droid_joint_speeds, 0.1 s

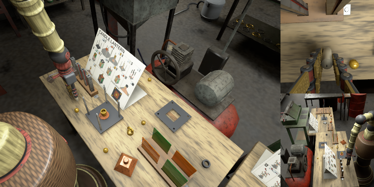R joints -28 23 46 100 0 12 38, 415 202 66, -1 -1 -100, -19 -98 1, 20. Torso joints 363. Camera 139 -424 863, 51 34 -79, 61 -79 6

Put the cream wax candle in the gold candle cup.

[0.02, -0.11, -0.03, 0.08, 0.00, 0.06, -0.02, 0.88, 0.000]
